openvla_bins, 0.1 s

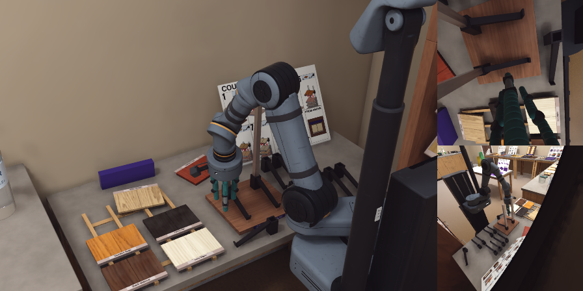R 20 164 1530, 2 71 71, 88 33 -35, 44. Base. Camera 1037, 0 -85 -53

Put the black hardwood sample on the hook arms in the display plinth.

114 130 122 129 136 118 168 128 128 128
